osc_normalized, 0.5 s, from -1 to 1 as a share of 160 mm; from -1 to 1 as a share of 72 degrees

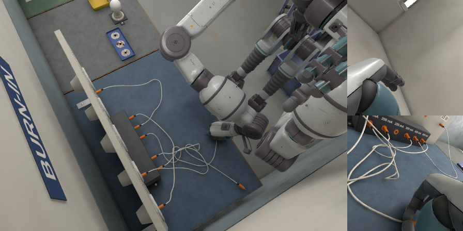R 520 148 798, 0 1 -100, 55 -83 -1, 0, tips 23 48 132, 28 67 134, 9 54 83. L 640 270 1645, 96 -6 -27, -27 2 -96, 119, tips 21 14 152, 30 -130 154, 6 -130 154. Base. Camera 912 284 2021, -23 -27 -94, -79 62 2

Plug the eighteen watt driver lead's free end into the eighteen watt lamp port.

[0.178, -0.128, 0.213, 0.010, -0.012, 0.236, 1.00, -0.007, -0.053, 0.032, -0.010, 0.050, 0.033, 0.000, 0.000, 0.023, 0.000, 0.000, 0.000, 0.000, 0.000, 0.000, -1.00, 0.000, 0.000, 0.000, 0.000, 0.000, 0.000, 0.000, 0.000, 0.000, 0.000, 0.000, 0.000]
